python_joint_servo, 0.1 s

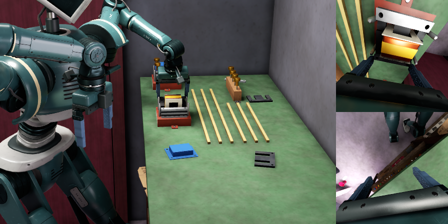R joints -20 133 42 134 -50 72 -118, 291 -198 1051, 0 0 -100, 0 100 0, 110. L joints 69 121 -90 134 -108 83 -43, 164 517 883, -15 28 -95, -87 -50 -1, 95. Torso joints 358. Base. Camera 986 -1203 1623, -40 83 -39, 90 44 0
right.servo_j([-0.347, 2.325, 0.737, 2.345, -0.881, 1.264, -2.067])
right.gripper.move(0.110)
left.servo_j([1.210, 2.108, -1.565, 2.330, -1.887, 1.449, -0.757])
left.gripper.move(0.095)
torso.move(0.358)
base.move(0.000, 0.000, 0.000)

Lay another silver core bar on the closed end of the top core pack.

left.servo_j([1.208, 2.097, -1.564, 2.338, -1.889, 1.453, -0.739])
left.gripper.move(0.083)
